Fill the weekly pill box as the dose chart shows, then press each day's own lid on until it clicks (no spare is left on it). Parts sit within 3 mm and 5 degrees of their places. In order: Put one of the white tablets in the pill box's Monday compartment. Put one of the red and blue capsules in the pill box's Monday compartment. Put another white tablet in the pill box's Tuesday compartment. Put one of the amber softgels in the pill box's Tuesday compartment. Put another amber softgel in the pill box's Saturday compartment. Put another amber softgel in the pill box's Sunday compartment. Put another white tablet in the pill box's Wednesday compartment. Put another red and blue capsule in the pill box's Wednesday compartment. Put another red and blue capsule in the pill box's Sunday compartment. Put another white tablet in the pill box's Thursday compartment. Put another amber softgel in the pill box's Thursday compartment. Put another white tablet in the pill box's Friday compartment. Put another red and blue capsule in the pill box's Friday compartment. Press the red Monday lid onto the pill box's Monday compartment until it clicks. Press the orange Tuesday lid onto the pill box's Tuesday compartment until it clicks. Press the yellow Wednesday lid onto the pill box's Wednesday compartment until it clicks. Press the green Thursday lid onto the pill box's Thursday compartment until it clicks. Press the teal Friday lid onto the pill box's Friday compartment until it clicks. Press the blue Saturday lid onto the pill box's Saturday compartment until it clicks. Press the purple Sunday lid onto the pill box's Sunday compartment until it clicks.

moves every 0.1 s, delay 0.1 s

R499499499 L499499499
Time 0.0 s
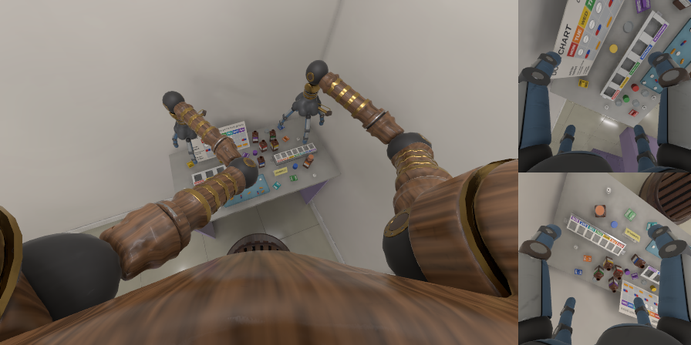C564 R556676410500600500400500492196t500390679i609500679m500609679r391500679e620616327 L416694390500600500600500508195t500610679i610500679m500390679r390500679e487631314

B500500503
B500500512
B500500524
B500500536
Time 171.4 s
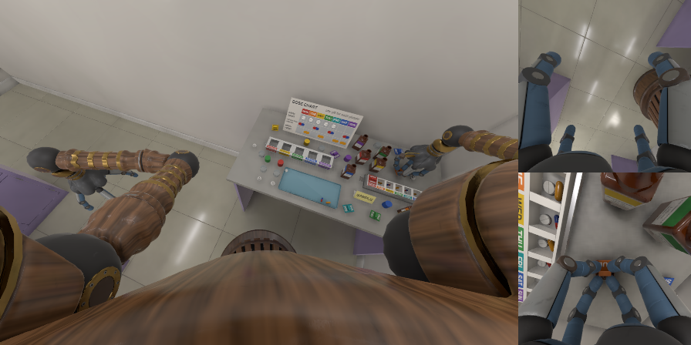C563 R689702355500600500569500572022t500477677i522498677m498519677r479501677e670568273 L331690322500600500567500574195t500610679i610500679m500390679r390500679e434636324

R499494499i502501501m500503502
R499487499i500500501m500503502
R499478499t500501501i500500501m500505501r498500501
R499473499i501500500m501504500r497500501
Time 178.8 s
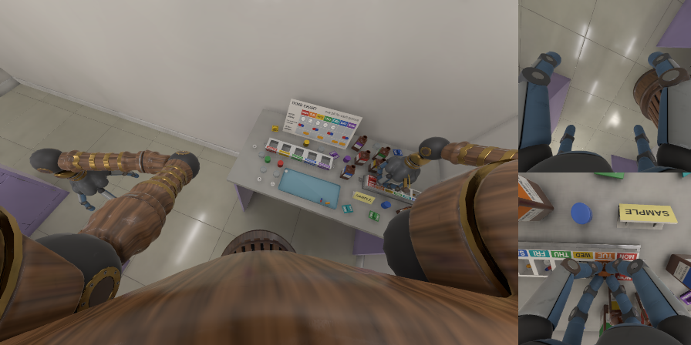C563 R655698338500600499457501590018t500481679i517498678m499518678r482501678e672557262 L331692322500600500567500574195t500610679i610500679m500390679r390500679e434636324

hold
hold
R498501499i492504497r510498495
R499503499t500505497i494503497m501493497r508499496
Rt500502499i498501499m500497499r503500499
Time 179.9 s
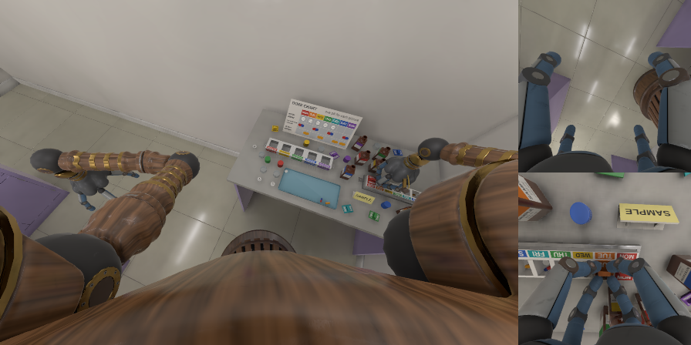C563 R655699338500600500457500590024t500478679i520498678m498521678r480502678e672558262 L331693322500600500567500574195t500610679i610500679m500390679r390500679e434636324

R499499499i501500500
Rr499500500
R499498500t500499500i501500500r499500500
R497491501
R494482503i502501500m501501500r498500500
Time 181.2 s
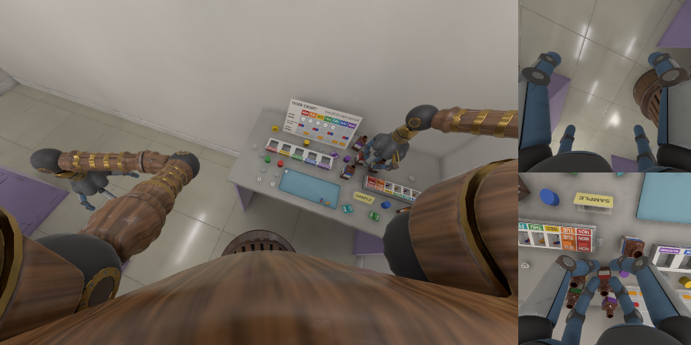C563 R632675355501600500451500587031t500475678i526500679m500526679r474500679e669545276 L331693322500600500567500574195t500610679i610500679m500390679r390500679e434636324

R459489528500497501500e487502540
R458495529500497501500
R457499529500497500500
R457499529500497500500
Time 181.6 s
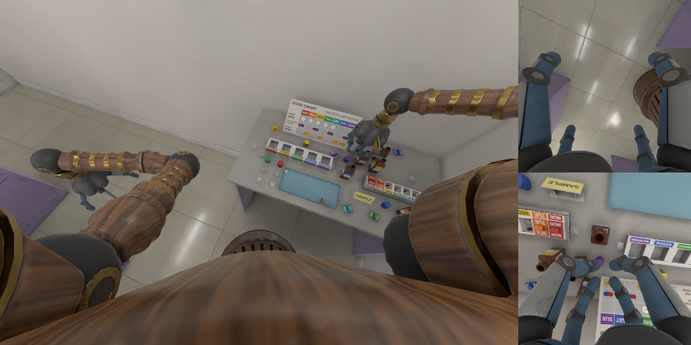C563 R614672368500600499447501585031t500475678i526500679m500526679r474500679e663544292 L331693322500600500567500574195t500610679i610500679m500390679r390500679e434636324

R457500529501496500500e479511543
R457500529501496500500e477509542
R457500529501497500500e475510541
R457501528500497500500e474513539
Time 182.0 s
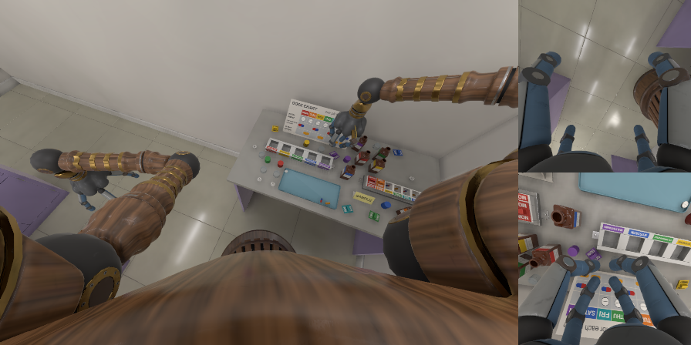C563 R595672381500600499443501582031t500475678i526500679m500526679r474500679e655548310 L332693321500600500567500574195t500610679i610500679m500390679r390500679e434636324

R457502528500497500500e472513538
R458502529501497500500e470513537
R458502530501496500500e467512536
R458503529501496500500e467513533
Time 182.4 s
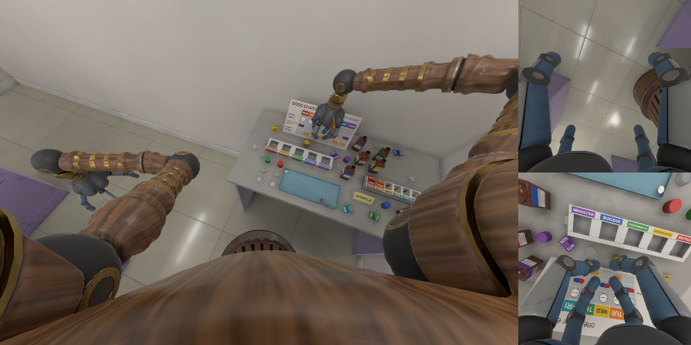C564 R576674394500600499439501579031t500475678i526500679m500526679r474500679e643554326 L332693321500600500567500574195t500610679i610500679m500390679r390500679e434637323

R458504528501497500500e466515531
R458504529501497500500e461514532
R458506529501497500500e460516530
R458505529501497501500e459517527 Le500499499
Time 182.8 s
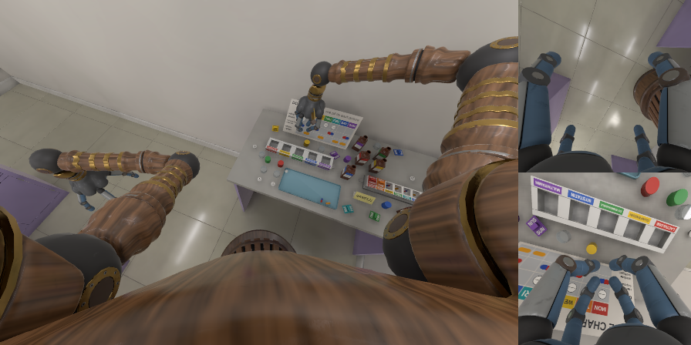C564 R558675407501600499435501576031t500475678i526500679m500526679r474500679e628557340 L332692321500600500567500574195t500610679i610500679m500390679r390500679e434636323

R458506528501497500500e456517526
R458508528501496500500e454518524
R459507529501497500500e453517521
R460509528501497500500e451520519
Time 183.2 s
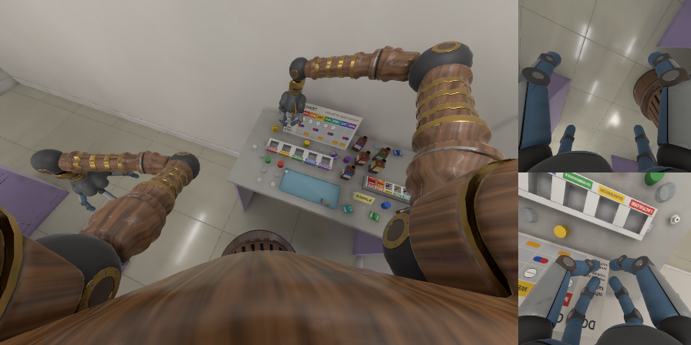C564 R540679420500600499431501572031t500475678i526500679m500526679r474500679e609565351 L332693321500600500567500574195t500610679i610500679m500390679r390500679e435636323

R467517523501497500500e455522514
R476525516
R488523508
R497517502
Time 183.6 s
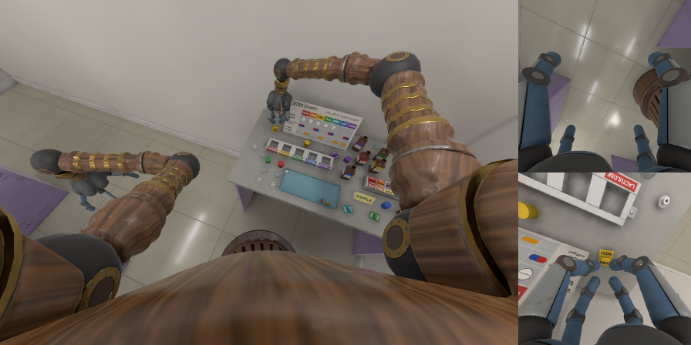C564 R526688429501600498429502570031t500475678i526500679m500526679r474500679e591574357 L332693321500600500567500574195t500610679i610500679m500390679r390500679e435637323

R502509499
R502504498501499501500
hold
hold
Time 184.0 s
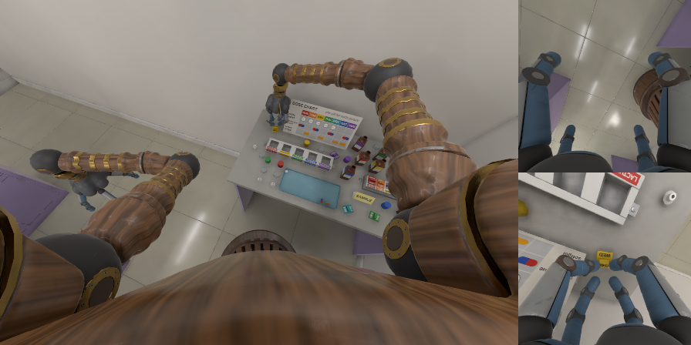C564 R526692429500600499428500570031t500475678i526500679m500526679r474500679e589578357 L332693321500600500567500574195t500610679i610500679m500390679r390500679e435637323

hold
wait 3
R502499499
hold
hold
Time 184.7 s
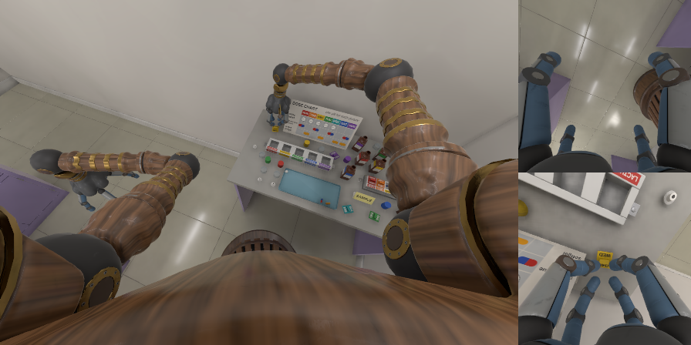C564 R526692429500600499428500570031t500475678i526500679m500526679r474500679e589578357 L332693321500600500567500574195t500610679i610500679m500390679r390500679e435637323

R501499498
hold
R501501499
R501508499500501500500
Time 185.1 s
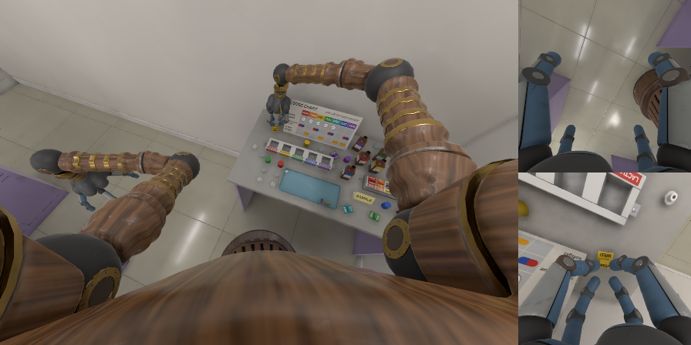C564 R526692429500600499428500570031t500475678i526500679m500526679r474500679e590578357 L332693321500600500567500574195t500610679i610500679m500390679r390500679e435637323

R500515499500502500500
R500522499e488516500
R500525499501501500500e487517500
R500520499
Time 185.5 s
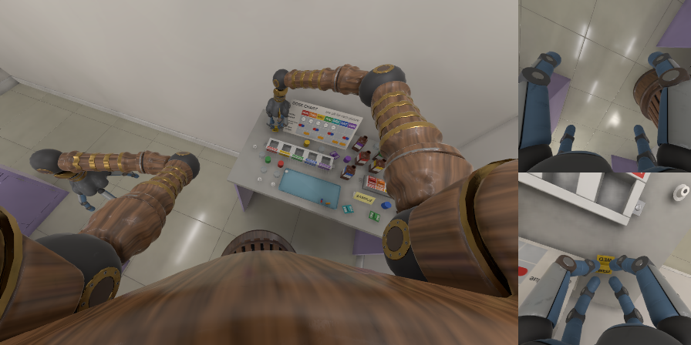C564 R526699429500600499430501571031t500475678i526500679m500526679r474500679e587582357 L332693321500600500567500574195t500610679i610500679m500390679r390500679e435636323

R501512499t500502501i497500500m500497500r504500500
R502505499t500504501i495500500m500494500r506500500
R501503498t500505500i495500500
R500504498t500506500i494500500m500494500r506500500
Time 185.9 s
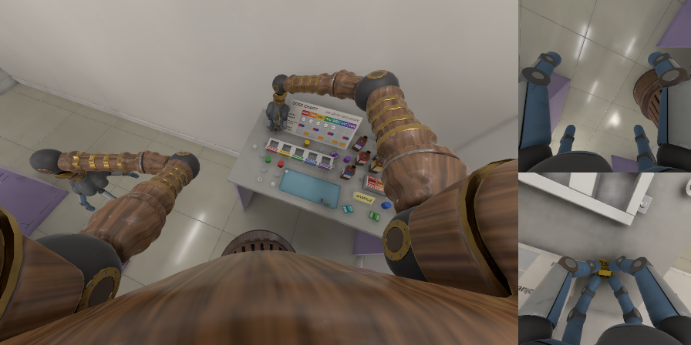C564 R527704430500600500430500572025t500477679i523500679m500522679r478500679e586586357 L332693321500600500567500574195t500610679i610500679m500390679r390500679e435637323

Rt500501500i494500500m500497500r506500500
R500505498i497500500m500500499r506500500
Rt500503498i497500498m500497498r502500498
Rt500507497i493501496m501492496r506501496
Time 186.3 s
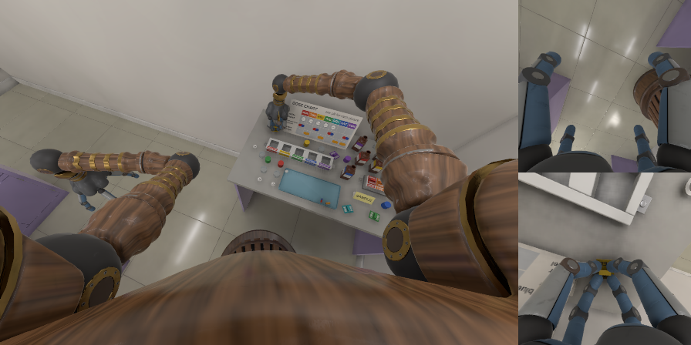C563 R526703430500600500430500572022t500478680i520499680m500520679r482500680e585586357 L332693321500600500567500574195t500610679i610500679m500390679r390500679e435637323

Rt500510496i488501494m501488495r510500494
R500500498t500509496
R500495498
R501487498
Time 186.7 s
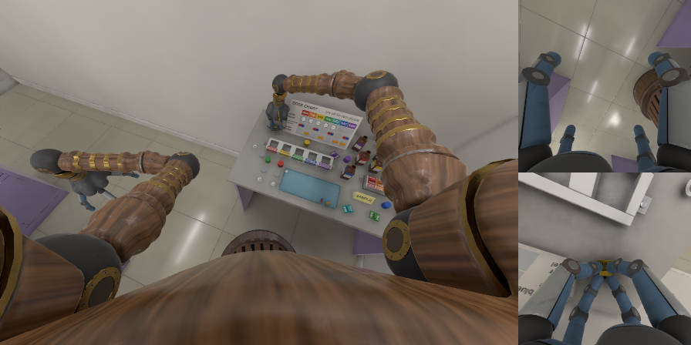C564 R526703430500600500430500572018t500481679i518499679m499519679r483501678e585586357 L332693321500600500567500574195t500610679i610500679m500390679r390500679e435637323

R501480498
R501480499e499489503
R500485499t500505497i493501496m503492496r506498497
R500492499r506497497
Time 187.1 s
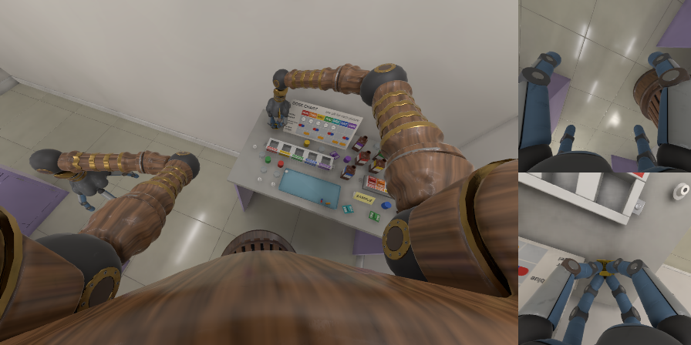C564 R526697429500600500430500572018t500481679i518499679m499519679r483501678e588581357 L332693321500600500567500574195t500610679i610500679m500390679r390500679e435637323

hold
Ri493502496
hold
R501497498
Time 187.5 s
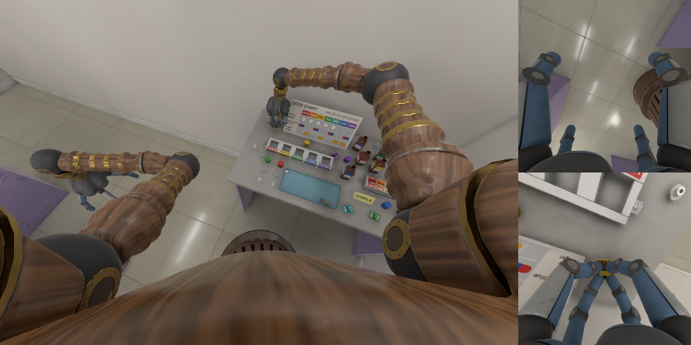C564 R526696429500600500430500572018t500481679i518499679m499518679r483500679e588580357 L332693321500600500567500574195t500610679i610500679m500390679r390500679e435637323

R501489498
R503479498
R508467494500501500500
R515461489e520475498
